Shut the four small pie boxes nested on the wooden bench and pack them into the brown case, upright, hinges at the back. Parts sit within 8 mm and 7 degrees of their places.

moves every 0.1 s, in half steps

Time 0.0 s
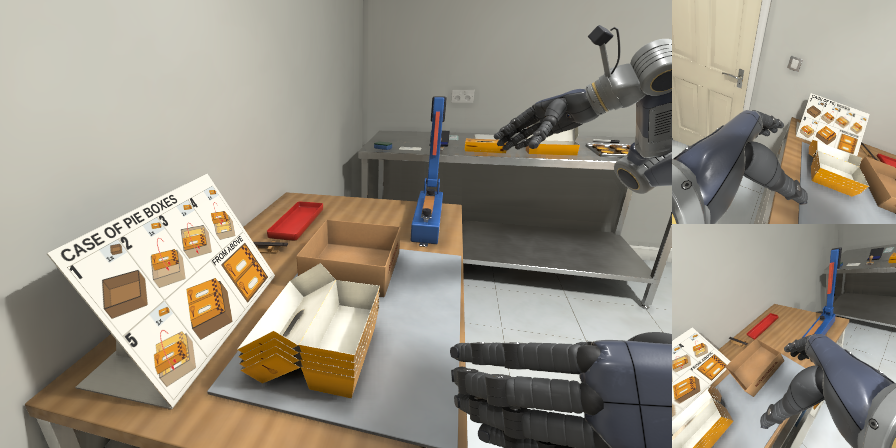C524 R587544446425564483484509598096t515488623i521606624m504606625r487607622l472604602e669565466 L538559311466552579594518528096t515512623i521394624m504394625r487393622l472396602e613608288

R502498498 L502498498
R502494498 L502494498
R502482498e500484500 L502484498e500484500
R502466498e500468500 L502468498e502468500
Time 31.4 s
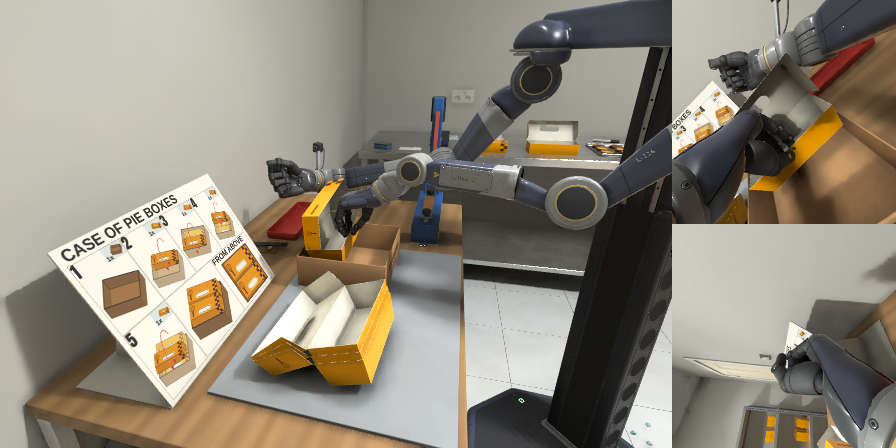C524 R461566478487450414403523502000t535565602i520542564m506540564r490537559l478537555e571577515 L505606475479597509588523459000t519459624i528446625m504450625r488451621l473449609e605566416

R504542498 L504538500
R504524498 L504522500t498468483i493517492r501504498
Lt499469484i496519491r500503499
R504498500
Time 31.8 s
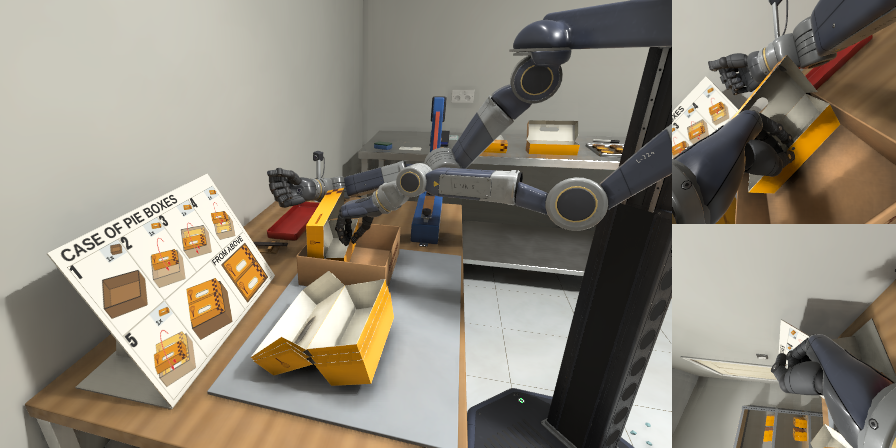C524 R461571478487450414403523501000t535565602i520542564m506540564r490537559l478537555e570577514 L505610475479597509588523459000t518458624i527446625m504450624r488452621l473449609e605567417

hold
L502498498
L502500498
R502502498 L500508496496504508500t498468482r501504498
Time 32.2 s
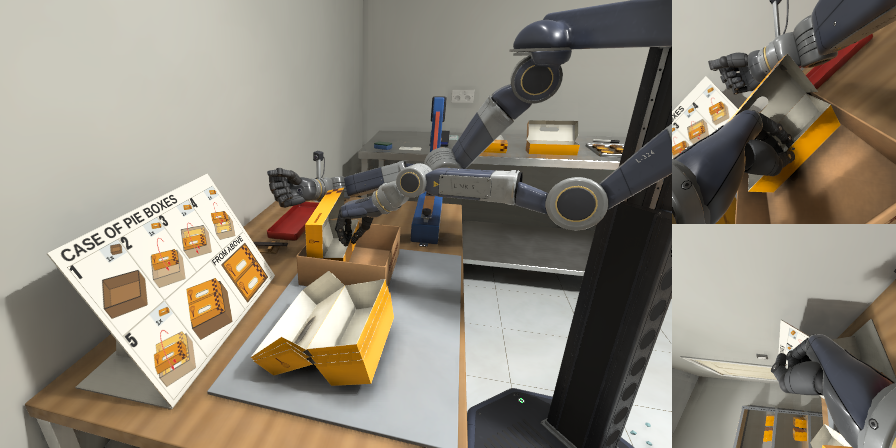C524 R461571478487450414403523502000t535565602i520542564m506540564r490537559l478537555e570577514 L505610475478597509588524458000t518458624i527446625m504450625r487452621l473449609e605567417

R500506498 L496516496494508516500
R498506498 L494522494494508518500i493519490
R500504498 L496520494494508516500t498469483i493520490
R502502498 L500512496496506510500
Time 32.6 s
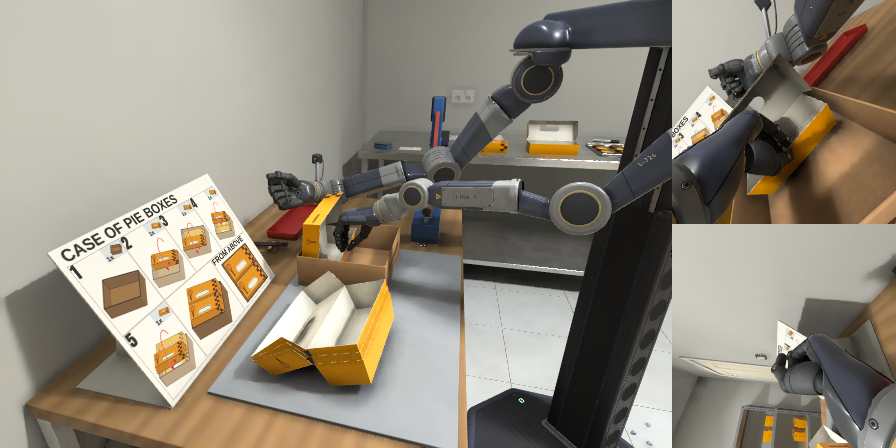C524 R460573478487450414403523501000t535565602i520542564m506540564r490537559l478537555e568575513 L503615474467594506582531452000t517457624i522445625m503450625r487453620l473449609e607569416

hold
hold
R504496500
R502496500
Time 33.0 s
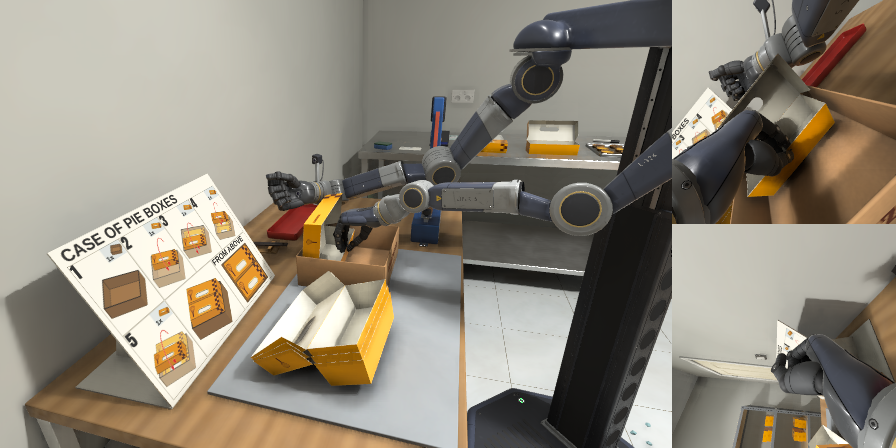C524 R460573478487450414403523501000t535565602i520542564m506540564r490537559l478537555e568575513 L503615474466594506581532451000t517457624i521445625m503450624r488453620l473449609e607569416

R498496502 L502498502498504496500
R496498502 L502498502496510492500
R498498502 L502496502
L502498500500502498500t498470483m502510494
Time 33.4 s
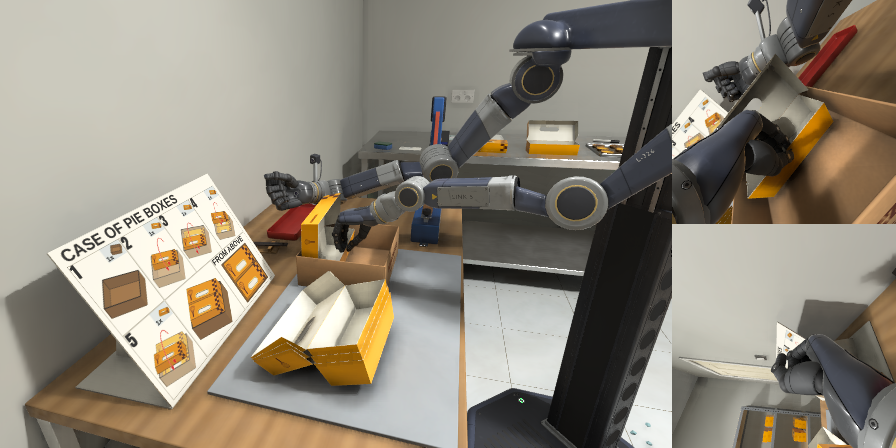C524 R458573478487450414403523501000t535565602i520542564m506540564r490537559l478537555e566574513 L503615474470595506580528447000t517457623i521445625m504450624r488454620l473449609e605567416

hold
Lm500509496
Lt497470484m496505498r501501500
Lt497469483m497506497
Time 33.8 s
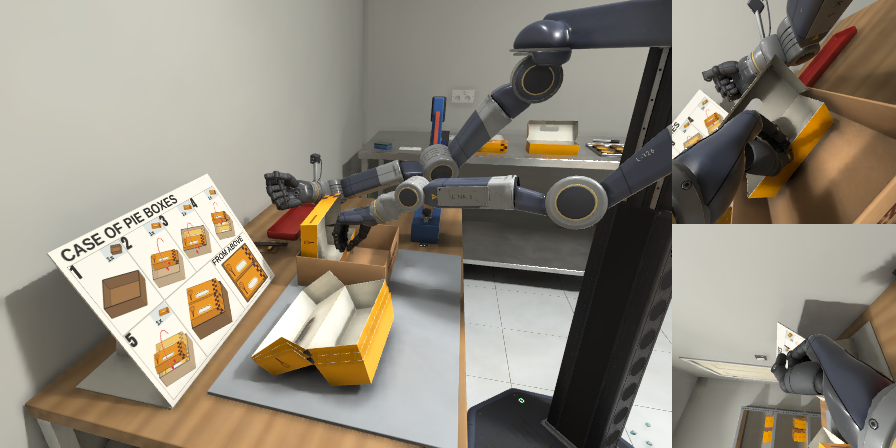C524 R458573478487450414403523501000t535565602i520542564m506540564r490537559l478537555e566574513 L503615474471595506580528447000t517458623i521445625m505449625r488454620l473449609e605566416

L504498498m499509495
L506498498498500500500m500510494
hold
Lm502511494
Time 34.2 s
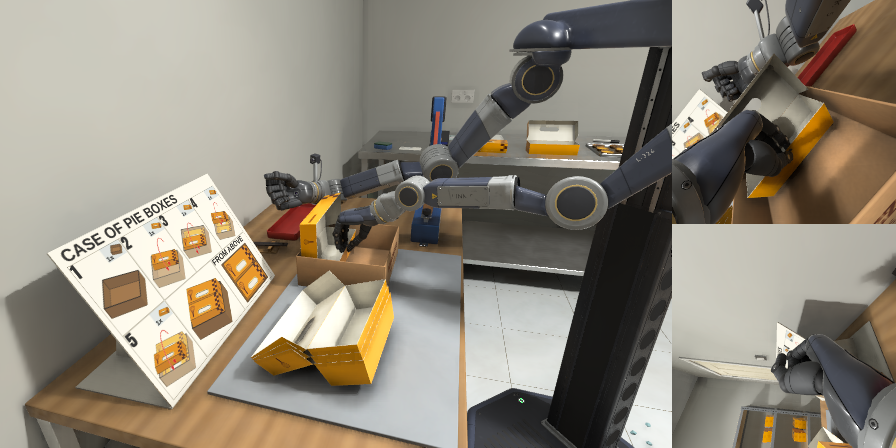C524 R458573478487450414403523501000t535565602i520542564m506540564r490537559l478537555e566574513 L503615474471595505580528447000t516458623i520445625m502450624r488453621l473449609e605567416

Lm503512493
hold
R504498498 L502500500500502500500m501510495
L502500502498504500500m500508496
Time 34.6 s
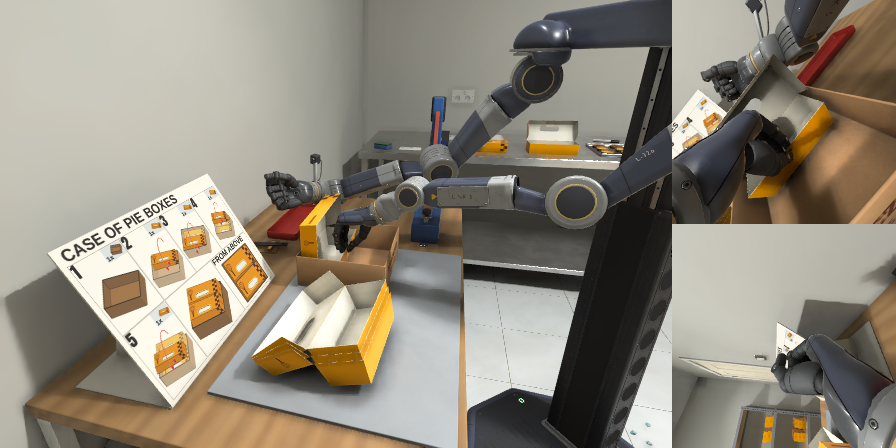C524 R458573478487450414403523501000t535565602i520542564m506540564r490537559l478537555e566574513 L503616474471596505580527446000t516458623i521445625m503450625r489454621l473449609e605566416

R504498498500498500500 L502496502498504500500m500509495
L504496500m502510494
hold
Lm500509495
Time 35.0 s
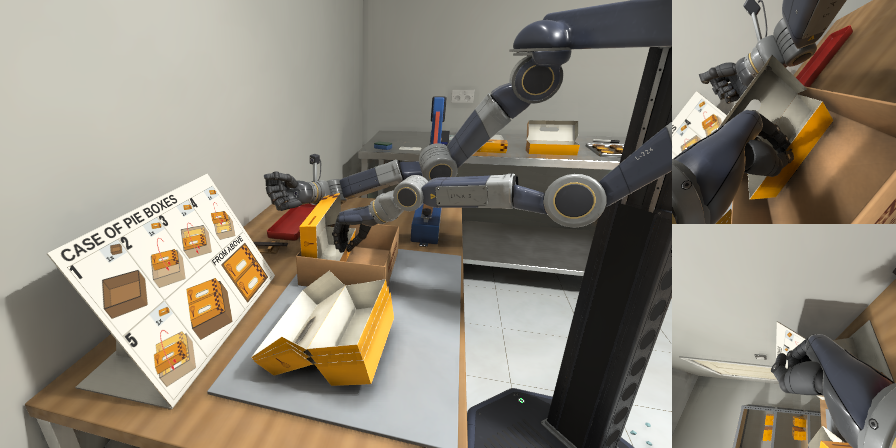C524 R458573478488450414403523501000t535565602i520542564m506540564r490537559l478537555e566573513 L503615475471596505579527445000t517458624i521445625m507450625r489454620l473449609e604566416

Lt497470484m498507497
L504498500t498484493i499511495m499503498r500501499
Lt501500500i500501500m502500500r500501500
Lt500502500i500499500m502499500r500499500l500498500
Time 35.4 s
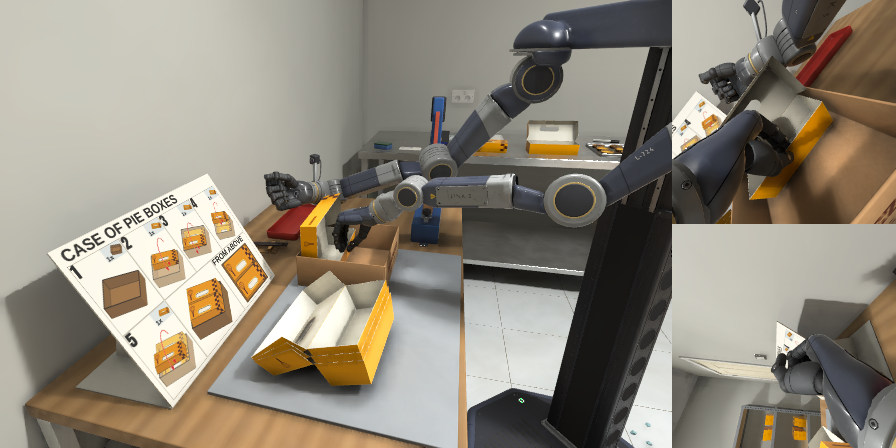C524 R458573478488450414403523501000t535565602i520542564m506540564r490537559l478537555e566573513 L503616475471596505579527445000t517459624i520444626m507448625r488454621l473449609e604566416

Lt500503500i500498500m502498500r500497500l500497500
R504496498 Lt499503500i500496500m501496500r500495500l500495500
Lt499508500i500492500m501492499r500486501l500488500
Lt498510500i500492500m499491500r500489500l500489500
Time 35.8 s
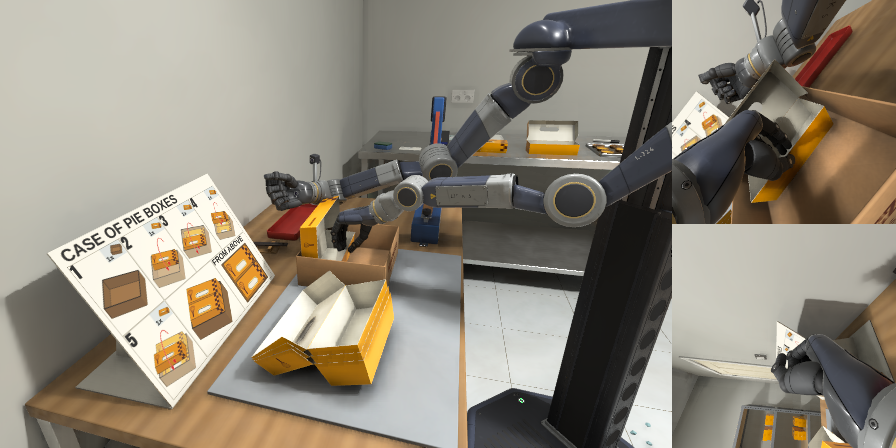C524 R458573478488450414403523501000t535565602i520542564m506540564r490537559l478537555e566574513 L503615475471596505579527445010t516465624i521438625m508442625r488444621l473440609e604566416

Lm499492500r500491500
Li500498500m498494500r499492501l500494500
Lr499494501
Lm498498500
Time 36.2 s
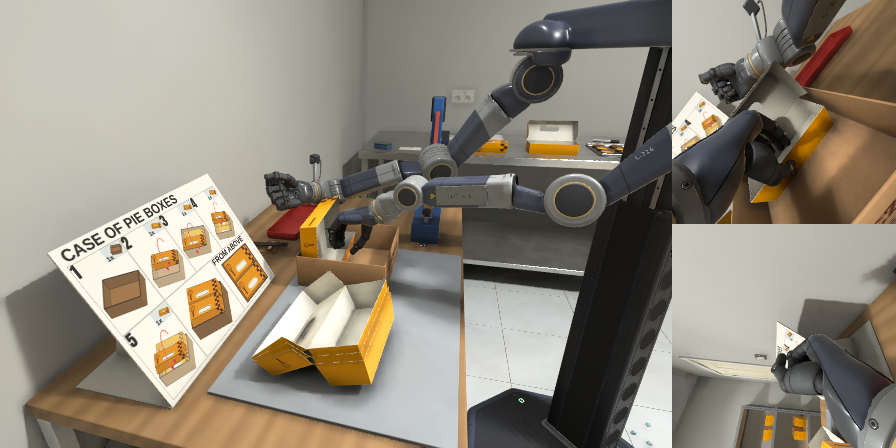C524 R458573478488450414403523501000t535565602i520542564m506540564r490537559l478537555e566574513 L503615475471596505579527445022t515471624i521435625m506435625r488435622l473433609e604566416

hold
hold
L516474490
L532452478
L552442460
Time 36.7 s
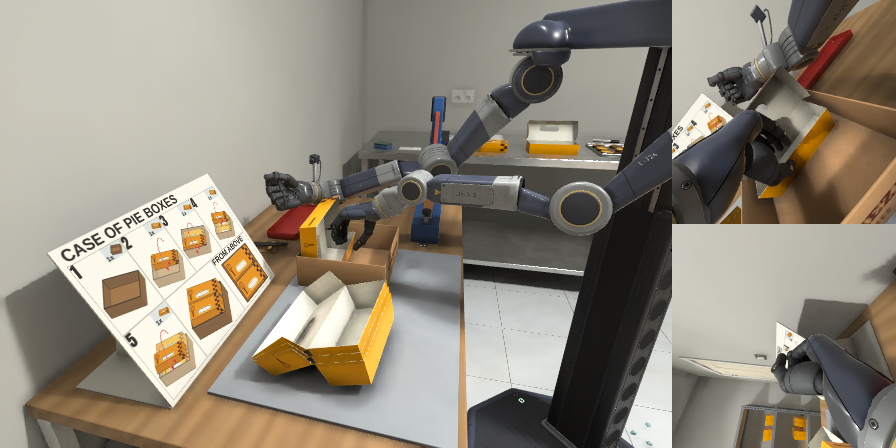C524 R458573478488450414403523501000t535565602i520542564m506540564r490537559l478537555e566574513 L505611473471596505579527445022t515472624i521435625m505435625r487434622l473432609e607570413

R508496498 L566442444e542548444
R522490492e522514510 L564446428504502502500
R540486488 L554452418510506504500
R550496488 L544456408512508504500
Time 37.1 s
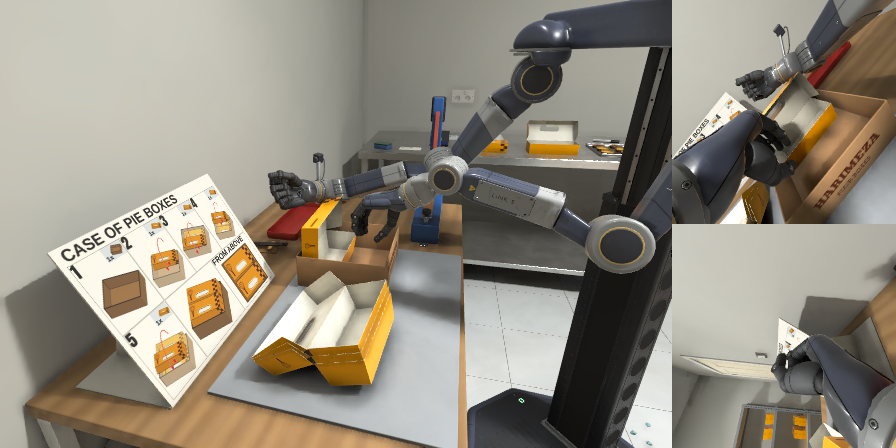C524 R462572477488450414403523501000t535565602i520542564m506540564r490537559l478537555e571577515 L518599458469595509578531445022t515472624i521435625m505435625r487434622l473432609e618580400

R552508490 L540458404512508506500
R552516492 L538458402512508506500
R550520492 L538460400514508506500
R548524490 L538458400514508506500
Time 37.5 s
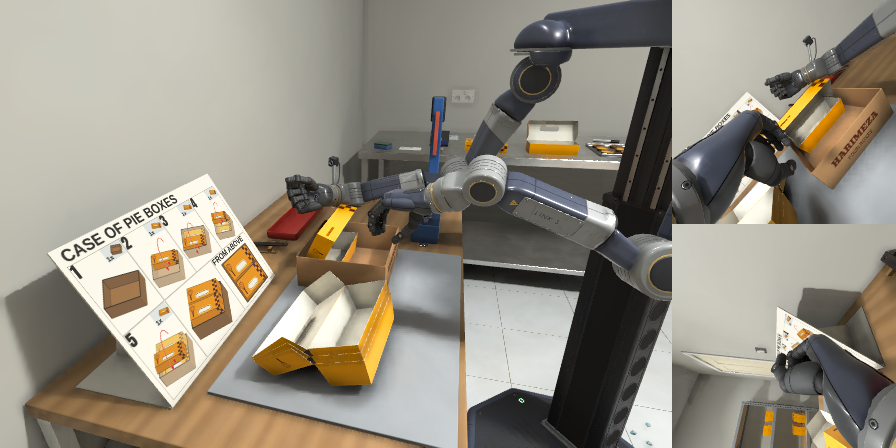C524 R473575475487451414403523501000t535565602i520542564m506540564r490537559l478537555e583584514 L526590437465592520573540444022t515472624i521435625m505435625r487434622l473432609e629586392

R544524492 L538458400514508506500
R528516496 L536458400512508506500
R510504498 L534462408512508506500
L522476442508506504500
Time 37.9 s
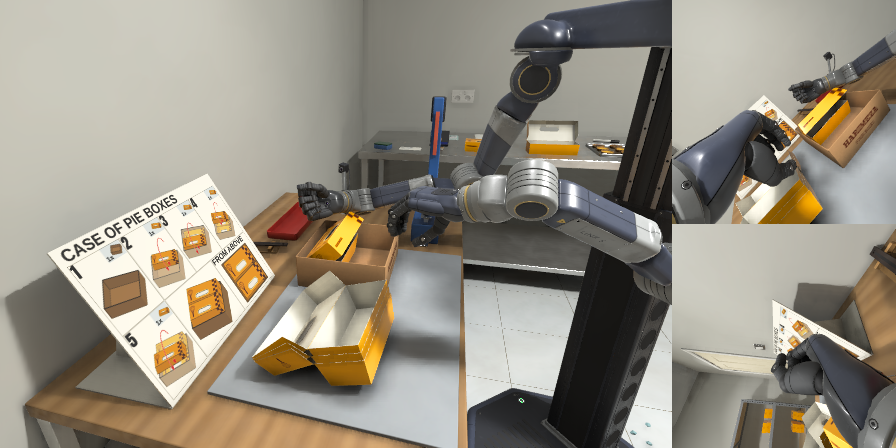C524 R479579474487451414403523501000t535565602i520542564m506540564r490537559l478537555e588587512 L533581417462587530567549444022t515472624i521435625m504435625r487434622l473432609e635587387

hold
L502498498
hold
hold
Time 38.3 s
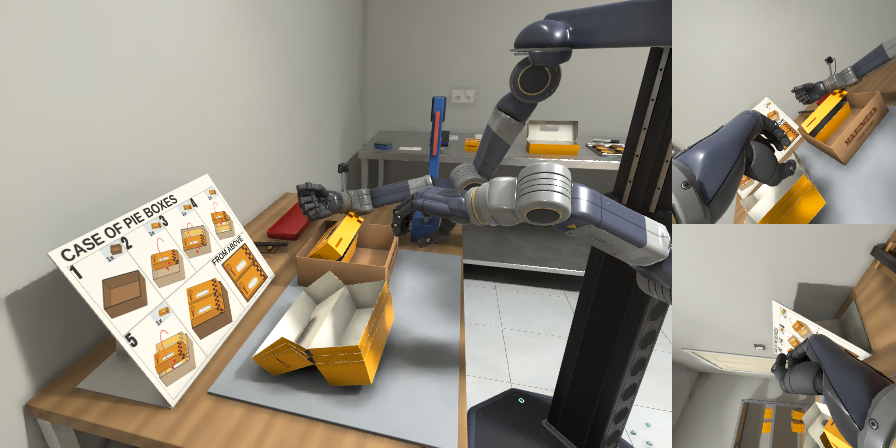C524 R479579474488450414403523501000t535565602i520542564m506540564r490537559l478537555e588587512 L534580415462587532566550444022t515472624i521435625m504435625r487434622l473432609e635587386

hold
R500462502496500504500
R496426504492500508500
R494414504490500510500e486492510
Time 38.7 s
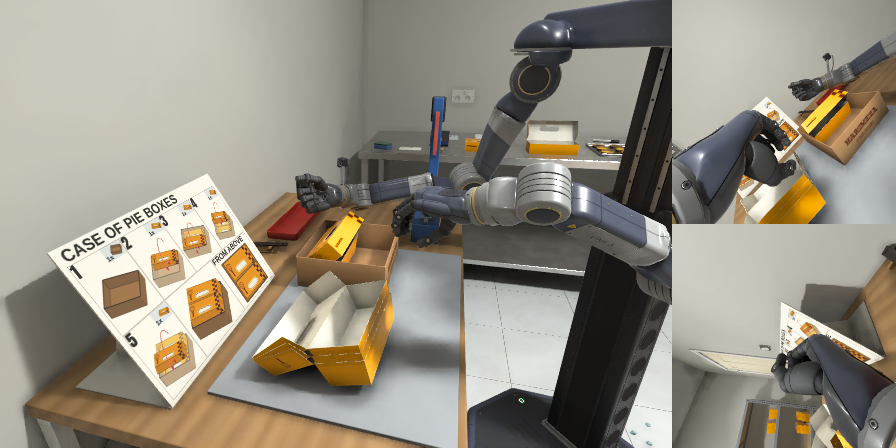C524 R478571474489447416402520500000t535565602i520542564m506540564r490537559l478537555e587587512 L534580414462587532566550444022t515472624i521435625m504435625r487434622l473432609e635587386

R492418496490500510500
R484430472488500512500
R478442444486500516500
R474450428484500516500e450486448
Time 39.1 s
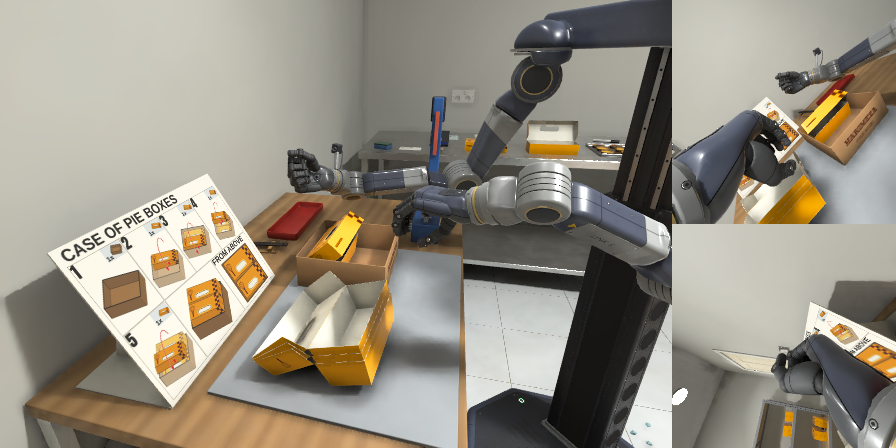C524 R474556469495439421401511498000t535565602i520542564m506540564r490537559l478537555e581584511 L534580415462587532566550444022t515472624i521435625m505435625r487434622l473432609e635587386

R474456424482500516500e450484432
R484480438486500514500e462484436
R494506458490502510500e474488448
R504532476494502506500e486492462
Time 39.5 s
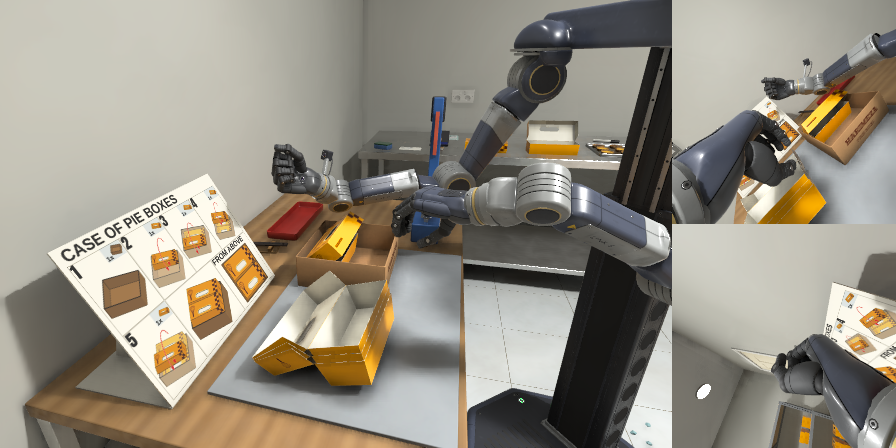C524 R470551456502431427400500498000t535565602i520542564m506540564r490537559l478537555e573581498 L533580414462587532566550444022t515472624i521435625m504435625r487434622l473432609e635587386

R510544486496500504500e490492470
R512548494e492494476
R514544494e494494482
R512538494498500500500e494494488
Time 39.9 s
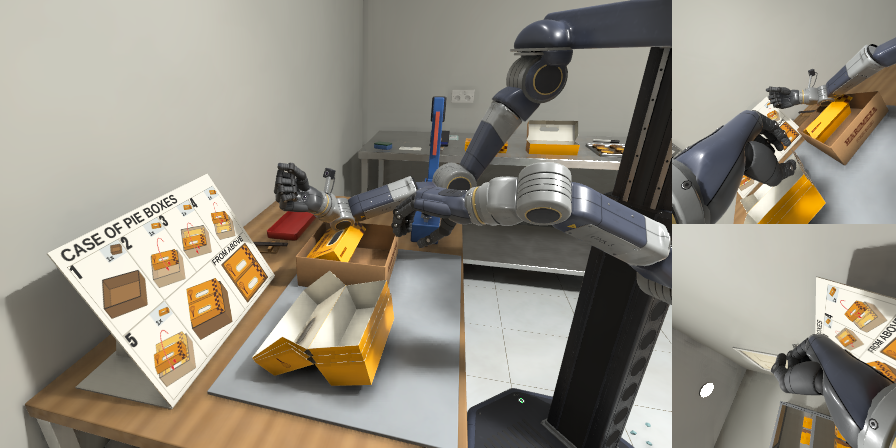C524 R472561454503430429400498498000t535565602i520542564m506540564r490537559l478537555e572581492 L534580414462587532566550444022t515472624i521435625m504435625r487434622l473432609e635587386

R510530498
R508522500
R506516500
R504510500
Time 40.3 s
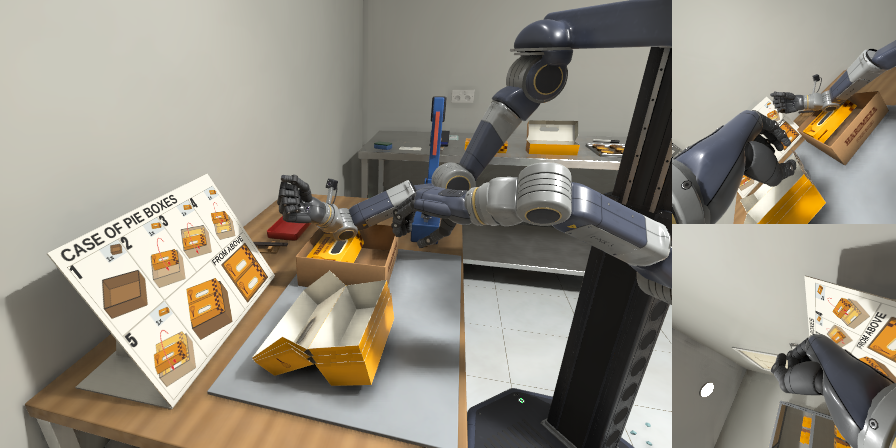C524 R473567454502429429400498498000t535565602i520542564m506540564r490537559l478537555e571580492 L534580414462587532566550444022t515472624i521435625m504435625r487434622l473432609e635587386

hold
hold
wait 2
R502500498
hold
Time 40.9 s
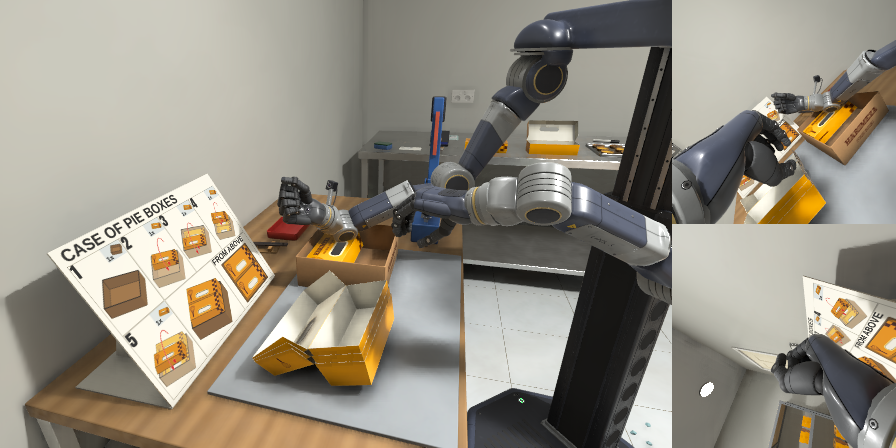C524 R473568454503429429400498498000t535565602i520542564m506540564r490537559l478537555e570579492 L534580414462587532566550444022t515472624i521435625m504435625r487434622l473432609e635587386

hold
hold
R504494500 L504494498
R504480500e496480500 L504480500e500482500
R504464500e494460500 L502464500e500464500
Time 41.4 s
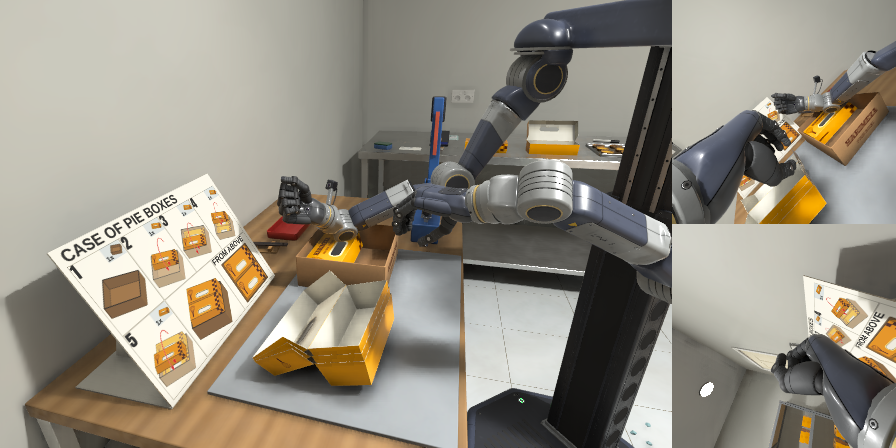C524 R472567453502429429400499498000t535565602i520542564m506540564r490537559l478537555e570578492 L534578414462587532567550444022t515472624i521435625m504435625r487434622l473432609e635586386

R504454500e494450500 L502458500e500456500
R504460500e494456500 L504464500e500460500
R504472500e494470500 L504474500e500474500
hold
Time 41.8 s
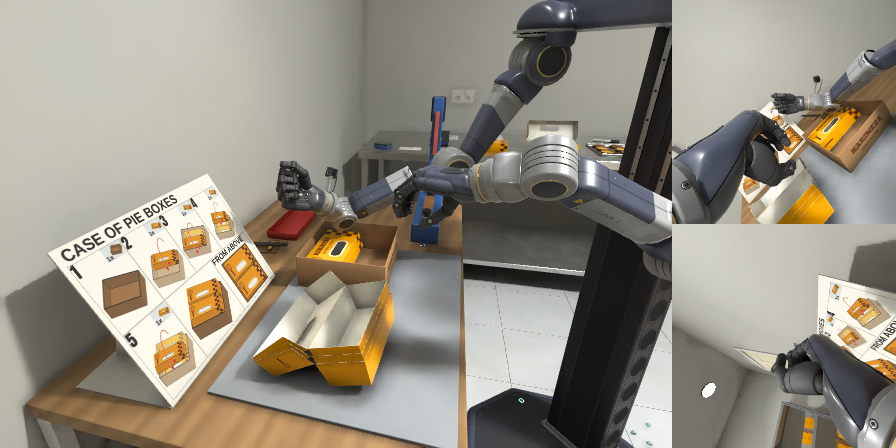C524 R473558454503429429400498498000t535565602i520542564m506540564r490537559l478537555e570570492 L534571414462587532566550444022t515472624i521435625m504435625r487434622l473432609e635578386

hold
hold
hold
hold
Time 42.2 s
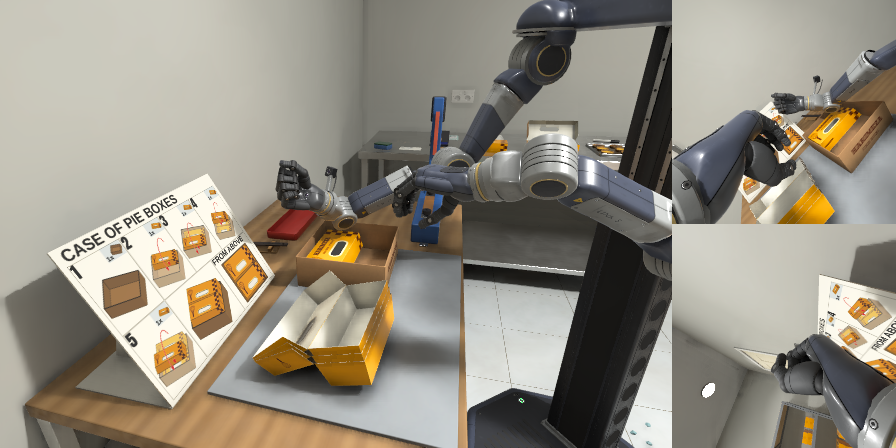C524 R473559453503429429400498498000t535565602i520542564m506540564r490537559l478537555e570570492 L534571414462587532566550444022t515472624i521435625m504435625r487434622l473432609e635578386

R510492518512500490500 L486512484494496488500
R516490536522500480500 L468528468486492474500
R522498550522500478500 L460532464482490470500
R524512554522500480500 L460532466482490470500
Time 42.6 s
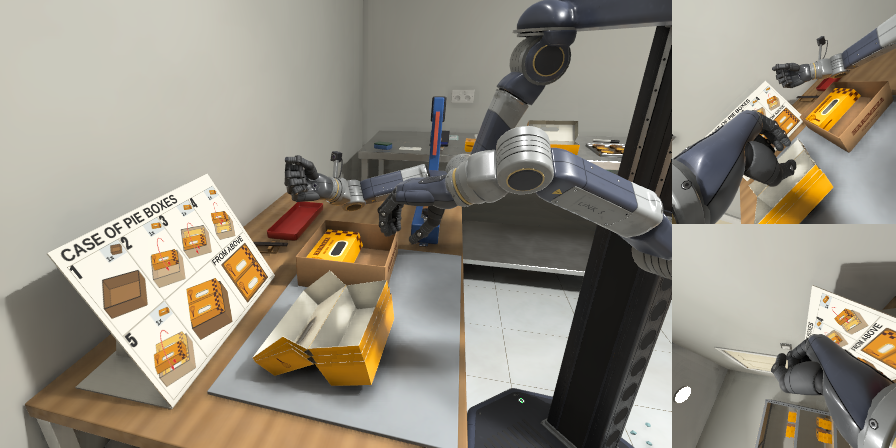C524 R475559461494440420401512498000t535565602i520542564m506540564r490537559l478537555e580576498 L527577408477595521577531444022t515472624i521435625m504435625r487434622l473432609e627573383

R528530562522500480500 L460532464482492470500
R530540562518500482500 L462534462482492470500
R522528540510500488500 L462534464484490470500
R510508512 L460534464484490470500
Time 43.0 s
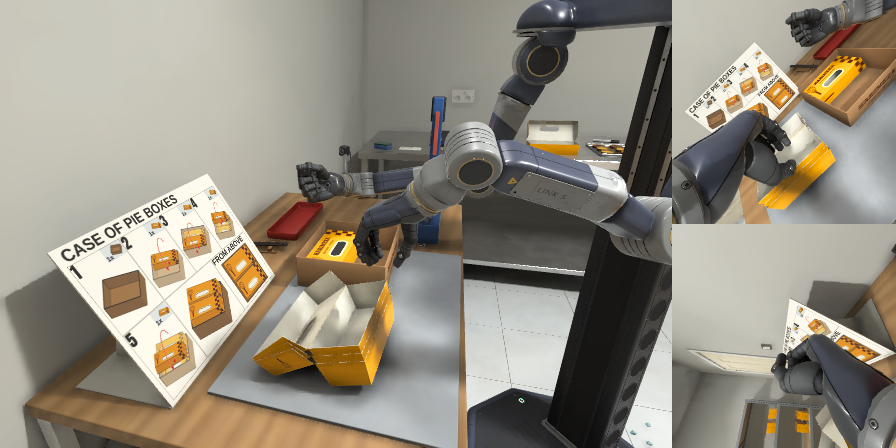C524 R480566471487450414403524501000t535565602i520542564m506540564r490537559l478537555e589579503 L519585399500600508585505447022t515472624i521435625m504435625r487434622l473432609e614563379

L460534464482490470500
L464532466482490472500
L480518478490494484500
L496504492
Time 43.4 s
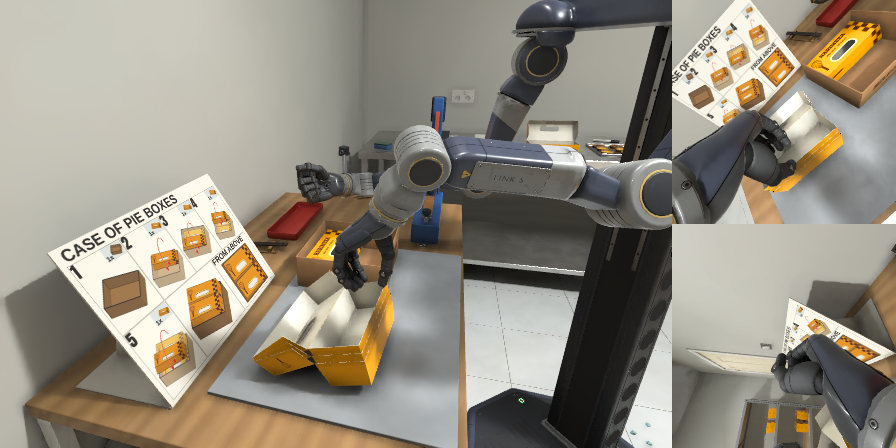C524 R479566471488450414403524500000t535565602i520542564m506540564r490537559l478537555e589579503 L512591393517599499587485452022t515472624i521435625m504435625r487434622l473432609e602550380

R506496500
hold
L504502498
L502520498
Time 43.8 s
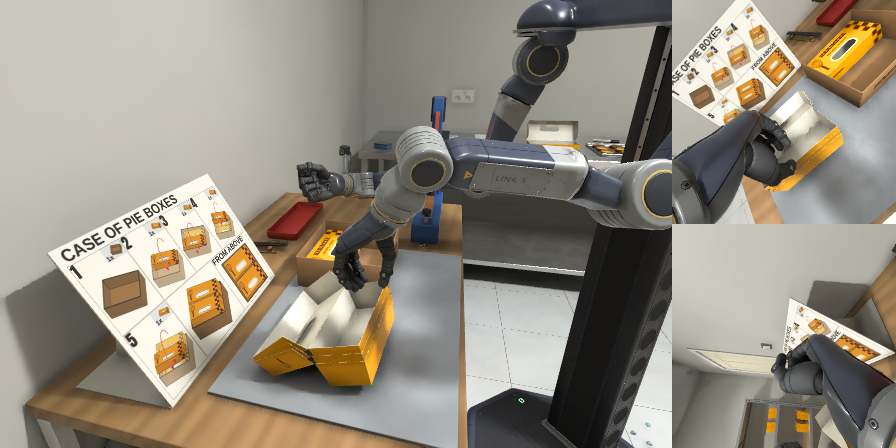C524 R480566471488450414403523500000t535565602i520542564m506540564r490537559l478537555e589579503 L513591393516599499587486452022t515472624i521435625m504435625r487434622l473432609e602550380

L504538496
L504542496
L506538496
L508530498
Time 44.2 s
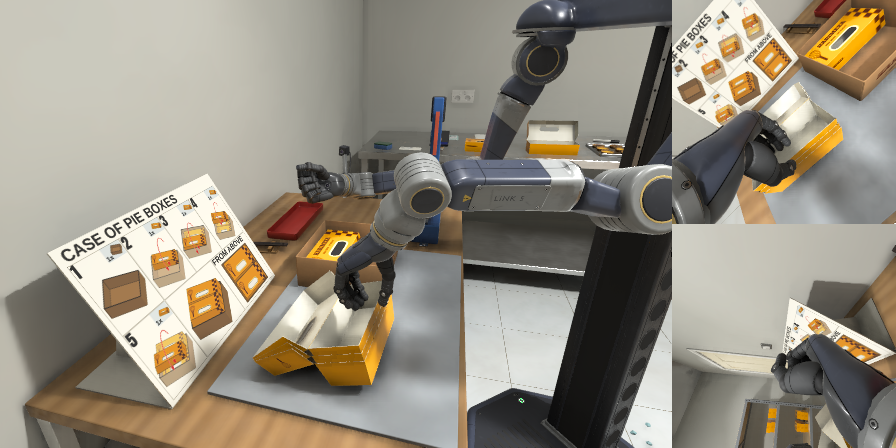C524 R480566471488450414403523500000t535565602i520542564m506540564r490537559l478537555e589579503 L513600393516599499587486452022t515472624i521435625m504435625r487434622l473432609e603552381

L510524498
L510520496
L510518496
L506512498
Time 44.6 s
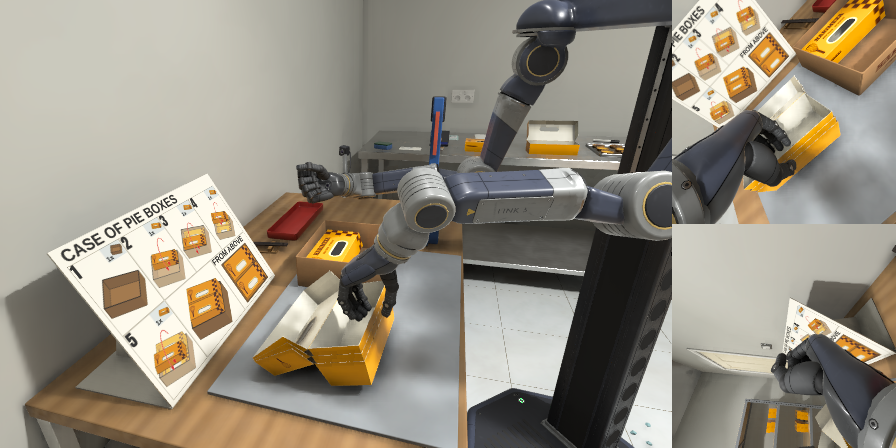C524 R480566471488450414403523500000t535565602i520542564m506540564r490537559l478537555e589579503 L514605392516599499587486452022t515472624i521435625m504435625r487434622l473432609e605554381

hold
L504498500
hold
Lt500497500i500504500m499503500r500504500l500504500
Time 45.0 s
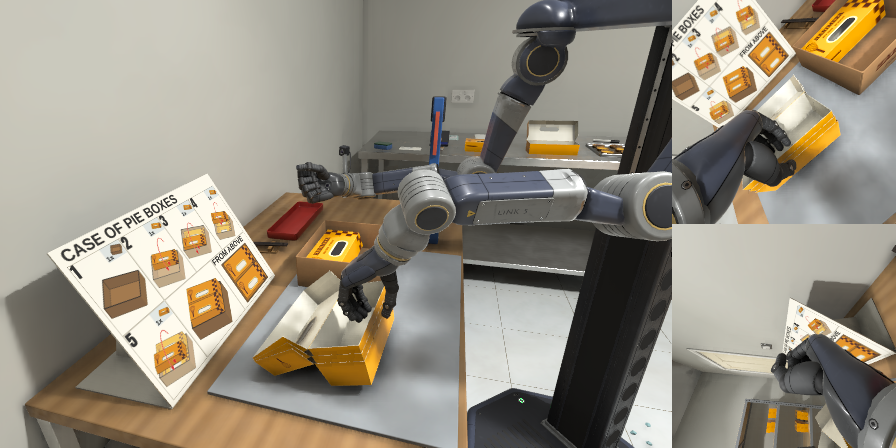C524 R480566471488450414403523500000t535565602i520542564m506540564r490537559l478537555e589579503 L514605392516599499587486452022t515472624i521435625m504435625r487434622l473432609e605554381

Lt500496500i500505500m499504500r500505500l500505500
Li500505500m500504500r500505500l500505500
Lt500497500i500505500m500504500r500505500l500505500
Lt500497500i500505500m500504500r500505500l500505500
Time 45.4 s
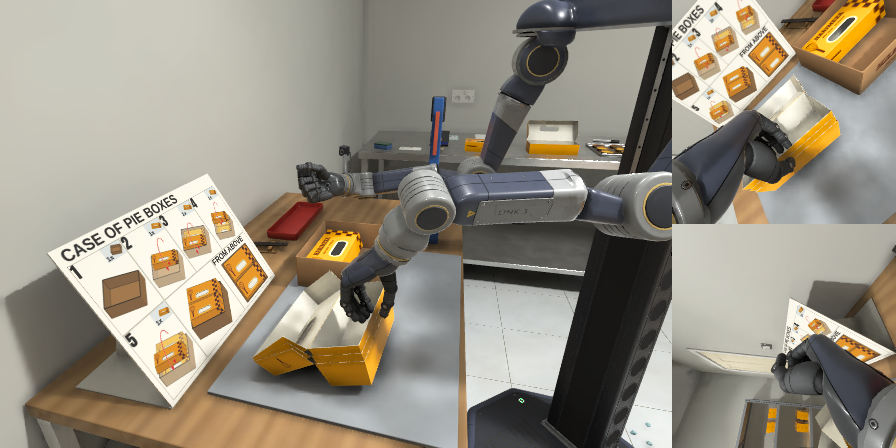C524 R480566471488450414403523500000t535565602i520542564m506540564r490537559l478537555e589579503 L514605392516599499587486452012t515467624i521441626m504440625r487441622l473439609e605554381

Li500505500m500504500r500505500l500505500
Lt500497500i500501499m500505500r500505500l500505500
Lt500497500i500499499m500505500r500505500l500505500
Lt500497500i500499500m500505500r500504500l500504500
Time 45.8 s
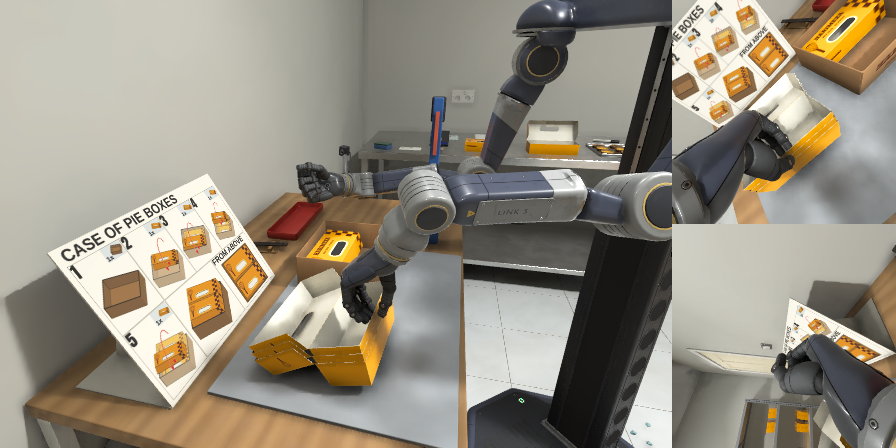C524 R480566471488450414403523500000t535565602i520542564m506540564r490537559l478537555e589579503 L514605392516599499587486452005t515464624i521442625m504446625r487447622l472445609e605554381

Lt500497500i500499500m500505500
Lt499496500i500499500
Li500499500
Lt499500500r500502500l500502500
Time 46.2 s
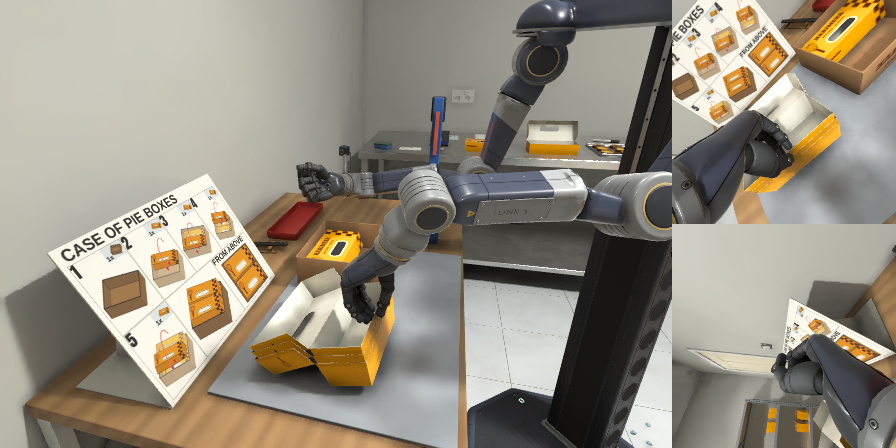C524 R480566471488450414403523500000t535565602i520542564m506540564r490537559l478537555e589579503 L514605392516599499587486452001t515461624i521441625m504448626r487449622l472447609e605554381

Lt502487495i500507498m501505497
Lt503474488i499514495m501508496
Lt505466482i499518492m501511494
Lt504469483m501512494r501505498
